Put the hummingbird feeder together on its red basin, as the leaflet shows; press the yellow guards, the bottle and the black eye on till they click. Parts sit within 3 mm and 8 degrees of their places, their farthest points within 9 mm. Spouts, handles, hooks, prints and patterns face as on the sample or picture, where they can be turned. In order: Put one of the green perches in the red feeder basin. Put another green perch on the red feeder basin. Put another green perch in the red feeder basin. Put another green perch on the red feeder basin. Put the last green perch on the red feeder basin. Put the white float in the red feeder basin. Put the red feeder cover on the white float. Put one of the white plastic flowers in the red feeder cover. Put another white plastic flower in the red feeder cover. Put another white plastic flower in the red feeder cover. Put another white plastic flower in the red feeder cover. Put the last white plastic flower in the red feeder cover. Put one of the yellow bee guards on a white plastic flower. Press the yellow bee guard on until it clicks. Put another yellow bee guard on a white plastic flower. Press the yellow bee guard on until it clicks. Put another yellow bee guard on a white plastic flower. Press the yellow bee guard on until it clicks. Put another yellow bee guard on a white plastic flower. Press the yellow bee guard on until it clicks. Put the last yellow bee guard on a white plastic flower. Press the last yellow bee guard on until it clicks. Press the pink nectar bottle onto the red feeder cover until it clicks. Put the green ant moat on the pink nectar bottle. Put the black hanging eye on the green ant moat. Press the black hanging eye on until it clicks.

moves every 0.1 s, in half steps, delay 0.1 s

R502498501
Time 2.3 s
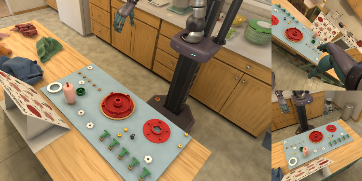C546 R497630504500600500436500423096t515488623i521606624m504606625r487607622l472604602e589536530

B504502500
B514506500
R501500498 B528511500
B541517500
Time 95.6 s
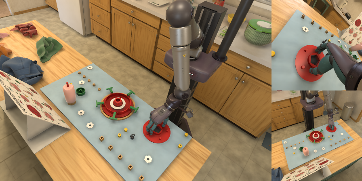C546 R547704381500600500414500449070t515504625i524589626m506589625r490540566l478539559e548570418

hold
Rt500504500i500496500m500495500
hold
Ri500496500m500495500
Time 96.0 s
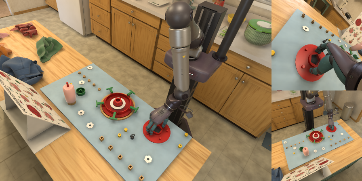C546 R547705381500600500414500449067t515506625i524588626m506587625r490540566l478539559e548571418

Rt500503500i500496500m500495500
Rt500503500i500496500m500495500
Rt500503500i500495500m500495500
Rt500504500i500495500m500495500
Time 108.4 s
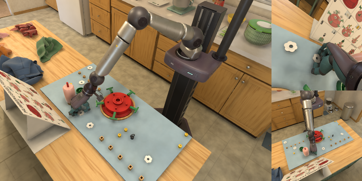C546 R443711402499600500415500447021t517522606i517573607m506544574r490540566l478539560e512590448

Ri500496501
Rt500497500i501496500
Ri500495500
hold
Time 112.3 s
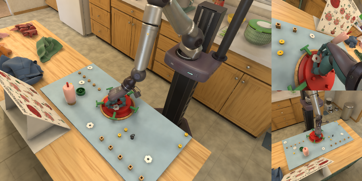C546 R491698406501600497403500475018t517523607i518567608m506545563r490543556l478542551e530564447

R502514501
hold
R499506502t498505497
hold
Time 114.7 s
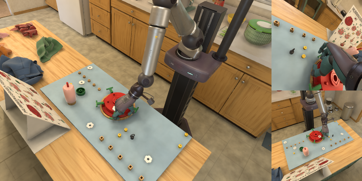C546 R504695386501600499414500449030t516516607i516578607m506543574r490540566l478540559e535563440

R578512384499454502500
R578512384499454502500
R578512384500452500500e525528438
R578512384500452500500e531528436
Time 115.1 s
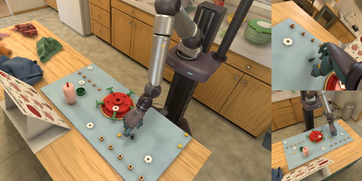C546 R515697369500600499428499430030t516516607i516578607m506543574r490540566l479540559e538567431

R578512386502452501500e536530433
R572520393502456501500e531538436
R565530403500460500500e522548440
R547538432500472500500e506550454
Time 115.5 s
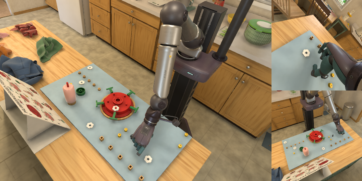C546 R529700348500600501452500412030t516516607i516578607m506543574r490540566l479540559e543572420

R527540462498484499500e491548471
R510530486e485534488
R502516499498498499500e486520496
hold
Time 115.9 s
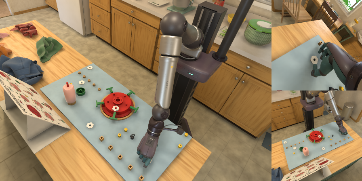C546 R534706340500600500461500408030t516516607i516578607m506543574r490540566l479540559e544579414

hold
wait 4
R497498503
hold
hold
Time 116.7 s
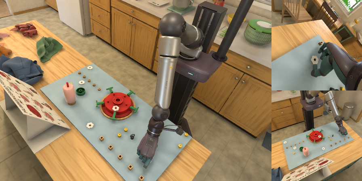C546 R534707340500600500461500408030t516516607i516578607m506543574r490540566l479540559e543580414

R499498504
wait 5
R499510504
R501522504
R501530504
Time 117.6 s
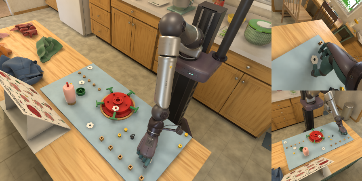C546 R533707341500600500461500408030t516516607i516578607m506543574r490540566l479540559e542580414

R501526502
R499516502
hold
hold
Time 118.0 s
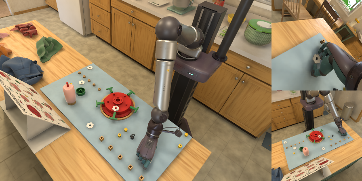C546 R534711341500600500461500408030t516516607i516578607m506543574r490540566l479540559e540584414

Rt501505500i501495501
hold
hold
Rt500503500i500495500
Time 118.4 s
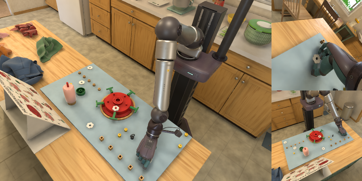C546 R533711341500600500461500408027t516518607i516576607m506543574r490540566l479540559e540584414

Rt500502500i500495500
Ri500495500
Rt501502500i501496501
R501502504t501503500i501496501
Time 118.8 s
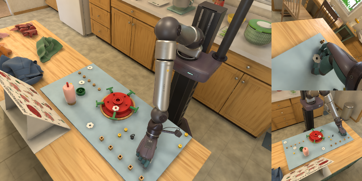C546 R533711341500600500461500408020t516522606i517570607m506543574r490540566l479540559e539584414

Rt500501500i500499500
Rt500503499i500497499m500500498r500500498l500500499
Rt500506498i501494498m500500497r500500497l500500497
Ri501493498m500500497
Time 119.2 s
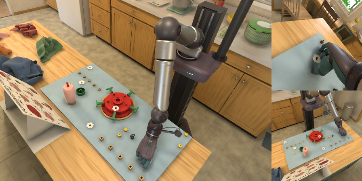C546 R533711341500600500461500408018t517523606i517569607m506543574r490540566l479540559e539584414

R501500504t500508498i501492498m500500497r500500497
R501492504m500500497r500500497l501501498
R501478504m500500497l501501498
R499460510i501491497m500500497r500500497l500501498
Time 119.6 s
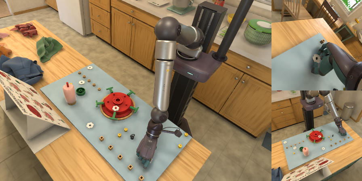C546 R533711341500600500461500408017t517524606i517569608m506543570r490540562l479540556e539584414

R492446521500498500500
R480446553500496500500m500500497r500501497l500500498
R465452586500494500500
R455464614500492500500m500500497r500501498l500501498
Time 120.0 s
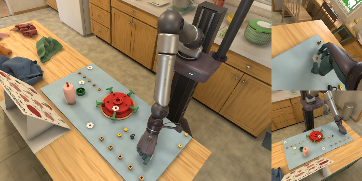C546 R533705342500600500462500408017t517524607i517569608m506544567r490540559l479541554e540578418

R450470625500492500500e409480633
R451474630500492500500m500501498r499501499l500501498e409492648
R451474630500490500500e417500658
R451474630500490500500e434502663
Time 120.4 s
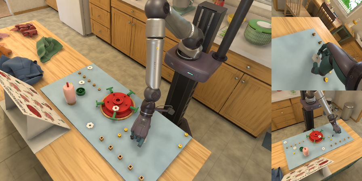C546 R525699362500600500466500406018t517524607i517569608m506544564r490541557l478542552e527573438

R450474627500490500500m500501499r500501499e451502663
R450476627501492498500e471500658
R450476627501492498500e490494648
R451478630500492500500
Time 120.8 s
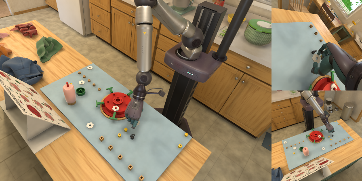C546 R518695380500600500471500404018t517524607i517569608m506545563r490542556l478542551e517574465

R452478628500492500500
R456490621500492500500
R459504607501492498500
R472520575
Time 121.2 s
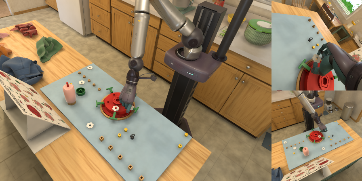C546 R509691404500600500475500403018t517524607i517569608m506545562r490543556l478542550e519571486

R485530542
R496526515
hold
hold
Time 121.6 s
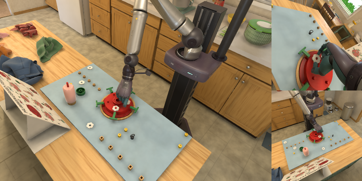C546 R505695413501600500478500402018t517524607i517569608m506545562r490543556l478542550e519573493

R502500501499500502500
hold
hold
R504498501
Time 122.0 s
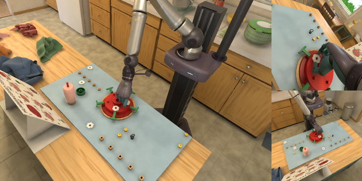C546 R505696413500600500478500403018t517524607i517569608m506545562r490543556l478542550e518574494

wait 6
R502498499
hold
hold
hold
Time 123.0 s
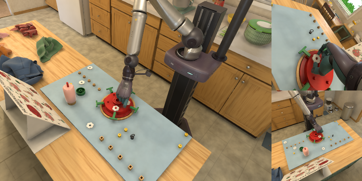C546 R505696413500600500478500402018t517524607i517569608m506545562r490543556l478542550e518575494

R504500501
hold
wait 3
R499502502500496500500
R499504502499494498500
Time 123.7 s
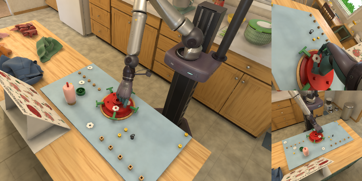C546 R505696413500600500478500402018t517524607i517569608m506545562r490543556l478542550e518575494

R499508502
R502512501
R502514501
R502514501
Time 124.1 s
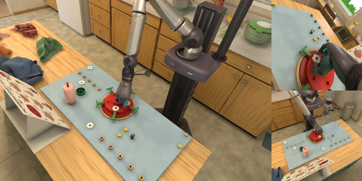C546 R505697413501600499480500402018t517524607i517569608m506545562r490543556l478542550e517576493

R502514501
R502514501
R502512501
hold
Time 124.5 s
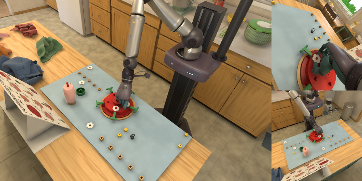C546 R505700413501600499480500402018t517524607i517568608m506545562r490543556l478542550e516579494

hold
hold
Rt499506498i502492496
Rt500503499i501497499
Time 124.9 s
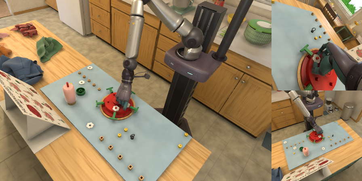C546 R505701413501600499480500402018t517524607i517568608m506545562r490543556l478542550e515580494

Rt500499500i500501500
Rt500497500i499503500
Rt500494501i499505500
Rt498494500i499507500m500499504r500500503l500499503
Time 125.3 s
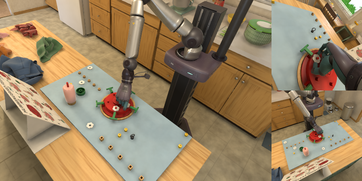C546 R505701413501600499480500402021t517522607i517571608m506545562r490543556l478542550e515580494

Rt499497500i499504500m500498507r500499504
Rt500499499i500502500m500499508r500498507l501498506
R501498502m500499507l500499503
R500482500m500500505r500501504
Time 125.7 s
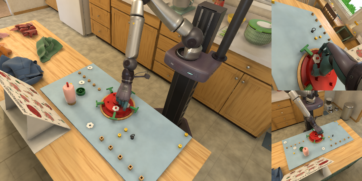C546 R505701413501600499480500402027t516518607i516575608m506544570r490541561l479540555e515580494

R495460497t500498500i500502499r500500502l501499503
R469456477m500500502r500500502
R435466456501498502500r500499502l501499503
R405486436i500501500
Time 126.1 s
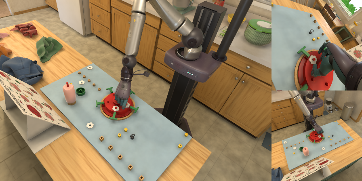C546 R502696411501600499480500402029t516516607i516577607m506543574r490541565l479539558e518575492

R389502425
R386512424
R386516424
R386516424499498502500e481550398
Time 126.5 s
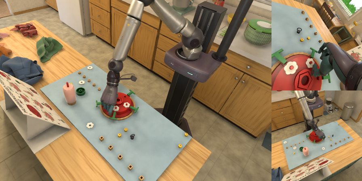C546 R485696399501600500481500402029t516516607i516578607m506543574r490541566l479539559e517573473

R387516425e483560398
R395524429e485570401
R405534436e484580411
R432540453e483574438
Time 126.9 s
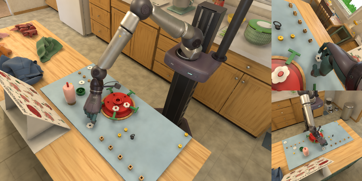C546 R466700387501600500482500402029t516516607i516578607m506543574r490541566l479539559e514582455

R460542473e484562467
R484530492
hold
R501506502
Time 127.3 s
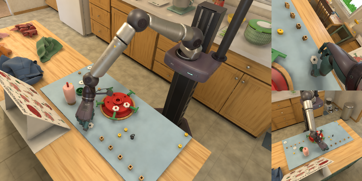C546 R459706382500600500482500402029t516516607i516578607m506543574r490541566l479539559e512592447

hold
hold
R502498501
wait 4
R502510501500498500500
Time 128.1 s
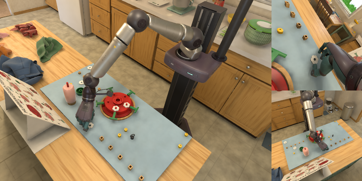C546 R459707383500600500482500402029t516516607i516578607m506543574r490541566l479539559e511593448

R502522501
R502528501
R502526501
hold
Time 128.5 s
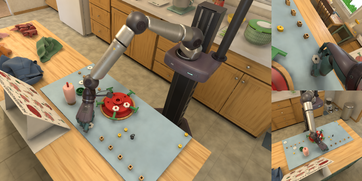C546 R459710382500600500483500401029t516516607i516578607m506543574r490541566l479539559e511595447

hold
Rt500505500i500495501
R501504502
Ri500495500
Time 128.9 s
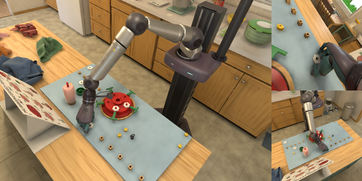C546 R459711382500600500483500401027t516518607i516576607m506543574r490541566l479539559e510597447

Rt501503500i501495500
Ri501495500
Rt500502500i500495501
Rt500499500i500499500
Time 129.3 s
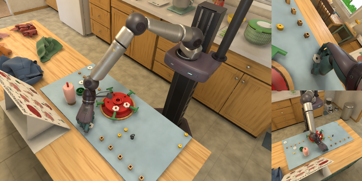C546 R459711382500600500483500401020t517521607i517570607m506543574r490541566l479539559e510597447

Rt499502499i500497499m500500498r500500499l500501499
Rt500505498i501495498m500500497r500500497l500500497
Rt500507498i501494498m500500497l501500497
R503500503t501508498i501492498m500500497r500500497l501500497
R504492501m500500497r500500497l501501498
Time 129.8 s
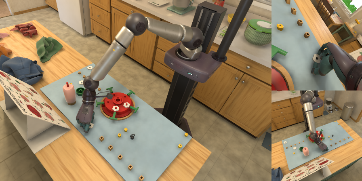C546 R459711382500600500483500401019t516523606i517569607m506543572r490541563l479539557e510597447

R503480503m500500497l500500498
R505464505t501506498i501493498m500500497r500500497l500500498
R509450515t500503499i500496499m500500497l500500498
R525444540500502500500t500501500i500498500m500500497r500501497l500501498e511440536
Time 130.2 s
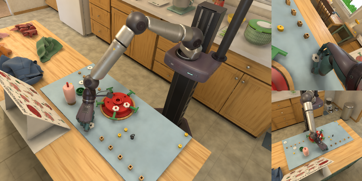C546 R459710382500600500483500401017t517524606i517568607m506543568r490540561l479539555e511595447

R540446567500504500500i500497499m500501498e513426561
R555450591500506500500t500502500i500495499e515420583
R562454603500506500500t501503499i501495498r499501499l500501500e522422589
R563456606500506500500t501504498i501494498m500501499e525428592
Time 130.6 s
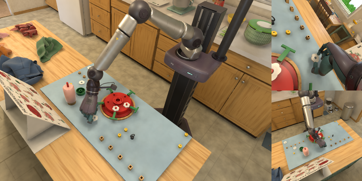C546 R463702389500600500482500402017t517524606i517568608m506544565r490541558l479540552e513584456

R563458606501506498500t500506498l500501499e530434591
R561468599i501493498m500500498r500501499
R555482589501504498500t500507498i501492497
R539504562t501508497i502491496m500500499r500501499
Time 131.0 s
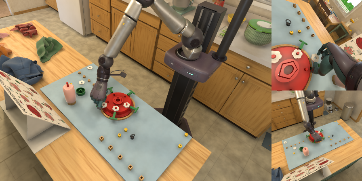C546 R474694408500600500478500402018t517524607i517568608m506545564r490542557l478541552e518572471

R524518535500502500500
R511520513t501505498i501494497
Rt500503498i500496498
Rm500500501
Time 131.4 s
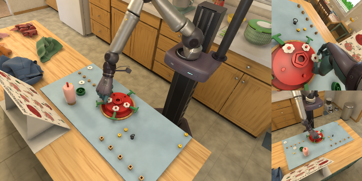C546 R479696416500600500477500403017t517524607i517568608m506545563r490543556l478541551e518571479

Rr500500501l500500501
Ri501495498m500500502
hold
hold
hold
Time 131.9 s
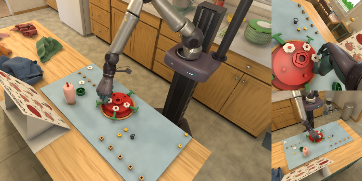C546 R479696416500600500477500403017t517524607i517568608m506545565r490543557l478541552e518572479

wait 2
R499498502501508502500
R499496504500516506500
R498494506500522508500
R498494508499524510500
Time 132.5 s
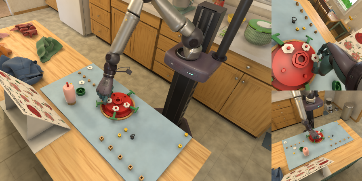C546 R479696416498600500472500404017t517524607i517568608m506545565r490543558l478541552e518572480

R498496506499524510500
R499496504499522510500
R499496504
R501496502499508504500
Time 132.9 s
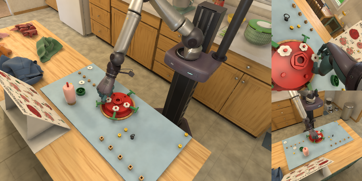C546 R478695417494600501461498408017t517524607i517568608m506545565r490543558l478541552e517574490

hold
hold
hold
hold
hold
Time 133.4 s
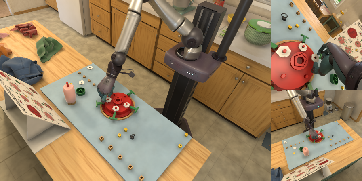C546 R478695417492600500458497409017t517524607i517568608m506545565r490543558l478541552e517577494

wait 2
R502500501
R501502502
R501506502
R501508502
R502510501
R502512501
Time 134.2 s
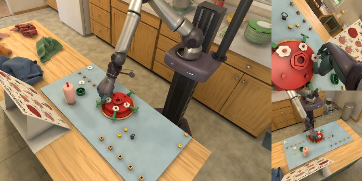C546 R478696417492600500458497409017t517524607i517568608m506545565r490543558l478541552e516578495

R502514501
R502514501
R502514501
hold
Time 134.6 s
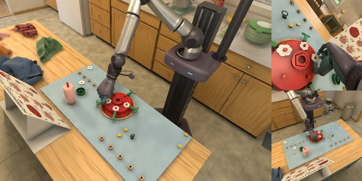C546 R478698417492600500458497409017t517524607i517568608m506545565r490543558l478541552e515581496

hold
hold
Rt500502500r500499500
Rt500501500i500498499r500499500
